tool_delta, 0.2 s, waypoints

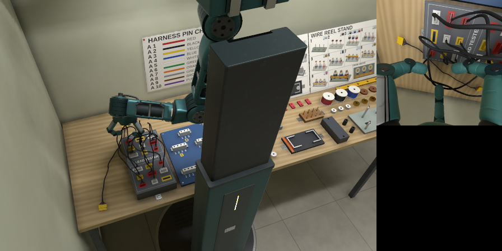R -223 994 852, -5 100 7, -2 7 -100, 48, tips 0 -32 136, 28 16 136, -28 16 137. Base. Camera 1924, 1 75 67, 100 -2 0

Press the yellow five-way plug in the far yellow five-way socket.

R504505520500504500499i500500500m500500500
